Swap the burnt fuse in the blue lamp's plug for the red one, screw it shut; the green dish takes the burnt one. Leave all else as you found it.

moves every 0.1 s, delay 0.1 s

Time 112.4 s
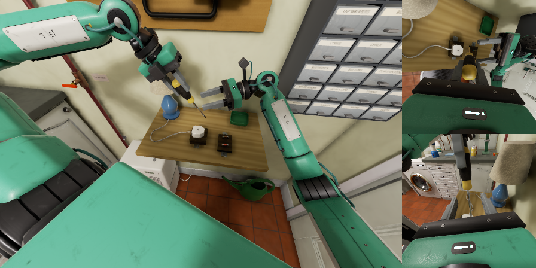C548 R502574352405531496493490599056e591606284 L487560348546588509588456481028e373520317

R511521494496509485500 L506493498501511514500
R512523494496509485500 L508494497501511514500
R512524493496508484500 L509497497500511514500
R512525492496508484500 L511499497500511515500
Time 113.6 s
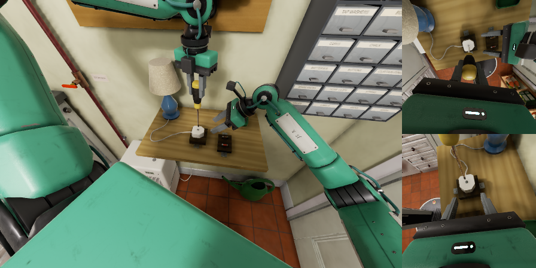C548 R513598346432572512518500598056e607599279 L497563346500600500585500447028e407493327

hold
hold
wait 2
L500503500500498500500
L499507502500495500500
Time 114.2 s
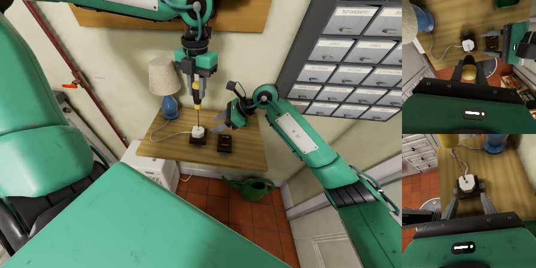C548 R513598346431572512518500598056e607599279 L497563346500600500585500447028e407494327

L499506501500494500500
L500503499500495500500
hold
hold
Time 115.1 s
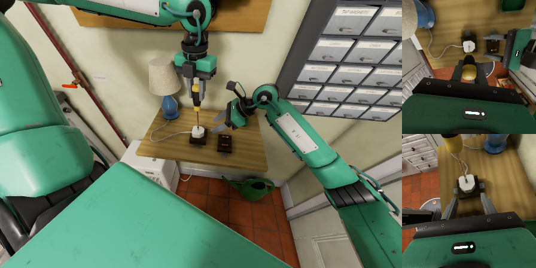C548 R513598346431572512518500598056e607599279 L497566347500600500589500455028e407494328

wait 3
L500503499500498500500
L500507499500493500500
L501505498500476500500e504500502
L501503498500458500500e504499501
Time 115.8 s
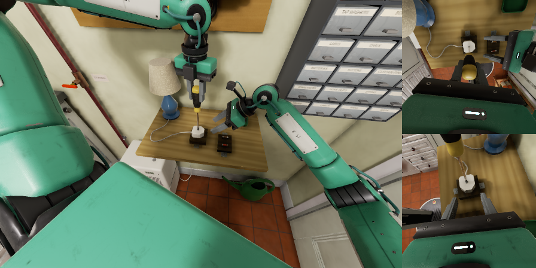C548 R513597346431572512518500598056e607599279 L497568347500600500593500463028e408493328

L501502499500450500500e502502503
L501502499500448500500e502502503
L501502499500448500500e502502503
L501502499500448499500e503498500
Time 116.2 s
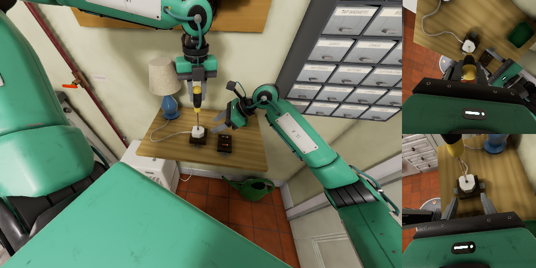C548 R513597346431572512518500598056e607599279 L497568347500600500593500536028e408493328

L500502499500449499500e503499501
L501502499500449500500e502502503
L501502499499448500500e503501502
L500502500499448500500e502502503
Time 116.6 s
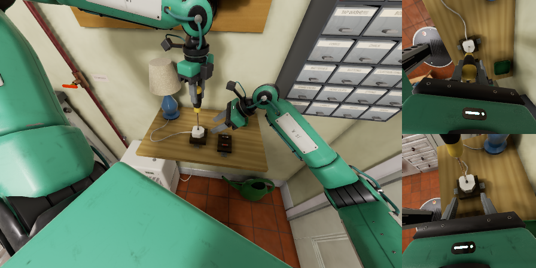C548 R513597346431572512518500598056e607599279 L498567348500600500543500590028e409493328

L500502499500448499500e501501503
Re497502500 L500502499500448499500e501502503
L500502499500448500500e501503503
L500502499499449500500e502501501
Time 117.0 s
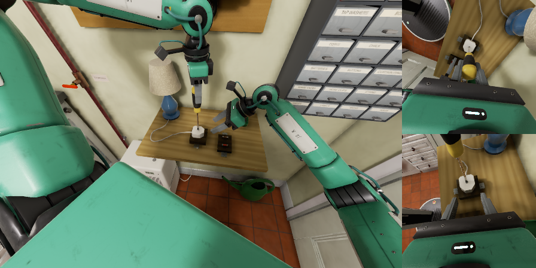C548 R513597346431572512518500598056e607600279 L497568348500600500467500594028e409493328

L500502499499449500500e502500501
L500502499500448500500e502498501
L499502499500448499500e500502503
L499502499500448499500e500502502
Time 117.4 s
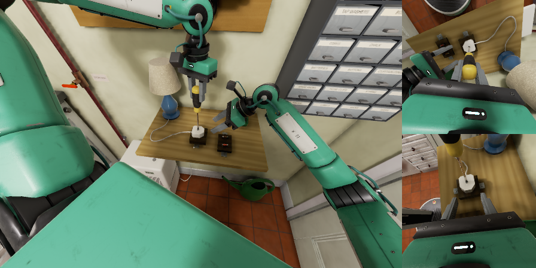C548 R513597346431572512518500598056e606600279 L497568348500600500411500545028e408493328

L499502499499448500500e501502502
L500502498499448500500e501503503
L500502498500448500500e502500501
L500502498500448500500e502499501
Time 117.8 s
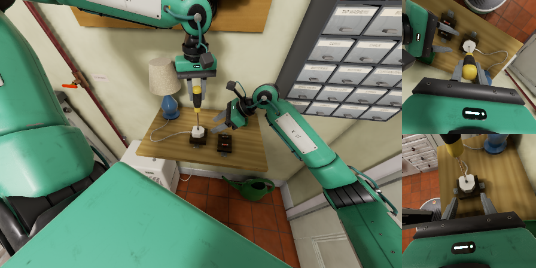C548 R513597346431572512518500598056e606600279 L497567348500600500402500478028e408493328

L500502498500449499500e502498500
L500502498500449499500
L500502498500448499500e509485489
L500502498500451500500
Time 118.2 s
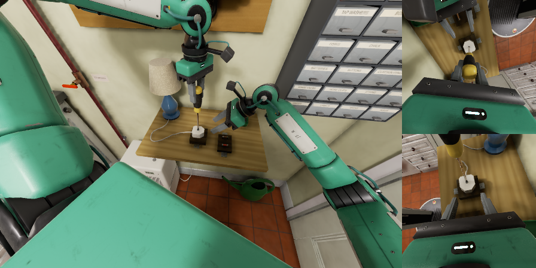C548 R513598346431572512518500598056e607600279 L497568348500600500453500412028e410489324

L501502499500470500500
L500502499500489500500
L500502499
hold
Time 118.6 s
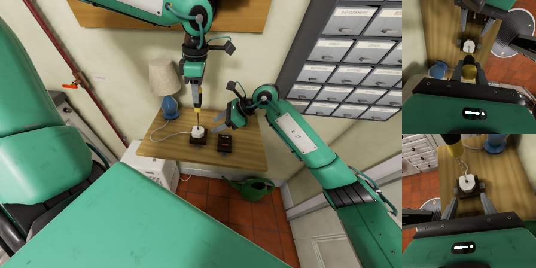C548 R513598346431572512518500598056e606600279 L496568348500600500489500401028e411485322

L500501499
L500498499500497500500
L500494499500499500500
L501493498500520500500e497509508
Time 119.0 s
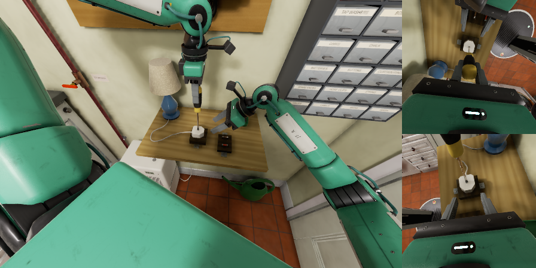C548 R513598346431572512518500598056e606600279 L496567348500600500491500400028e411485321

L501496498500543500500e493518517
L500499500500553500500e493522519
L501499500501555500500
L501499498501555500500e496520517
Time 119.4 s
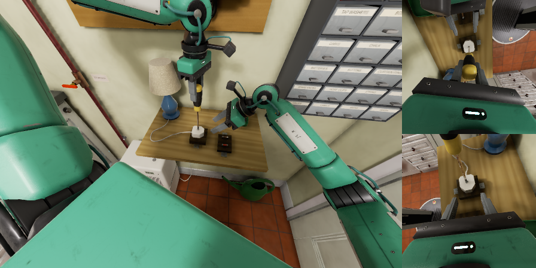C548 R513597346432572512518500598056e607600279 L497566348500600499434500425028e408493327

L501499498501555501500
L501499499500555500500e498518515
L501499498500555500500
L501499498500555500500e499517513
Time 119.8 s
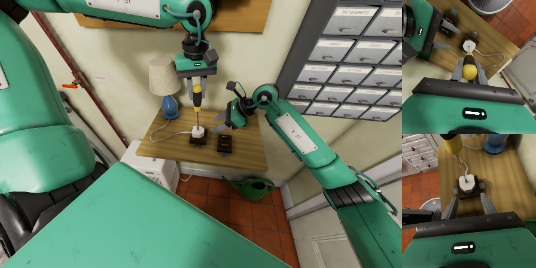C548 R513598346431572512518500598056e606600279 L497566348500600500400500498028e406501333

L502499498500556500500
L501499498500555500500e500516511
L501499498501555500500
L501499498501555500500e501514509
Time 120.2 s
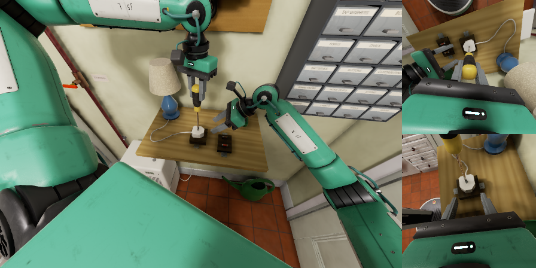C548 R513597346431572512518500598056e607600279 L497566348500600500432500573028e405507337

L500499497500555500500
L500499497500555500500e501513509
L500499498500555500500
L501499498500555500500e502512508
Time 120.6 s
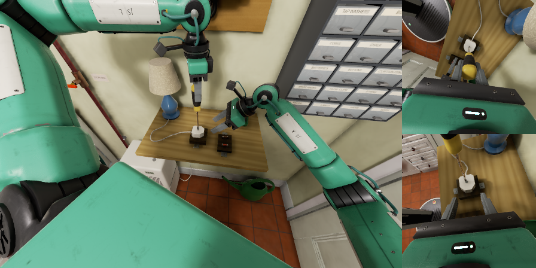C548 R513597346431572512518500598056e607600279 L497566347500600500498500600028e405511340

L501499498501555500500
L500499498501555500500e501503502
L500498497500555501500
L500498497500555501500
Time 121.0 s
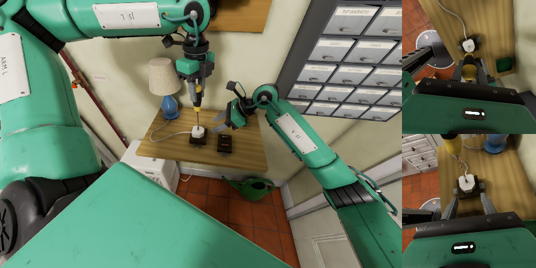C548 R513598346431572512518500598056e607600278 L497566347500600500573500569028e404515342

L500499498500552500500e500500500
L499499499500533500500
hold
hold
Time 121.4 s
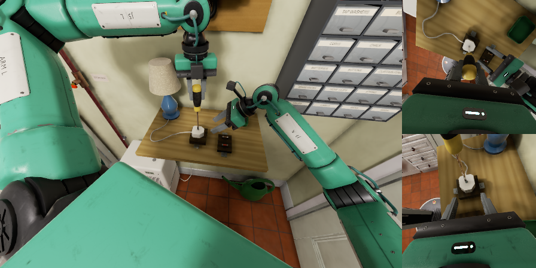C548 R513597346431572512518500598056e607600278 L497566347500600499600500506028e404515342

hold
L501503499501508500500
L500506500501511500500
L500504500500488500500
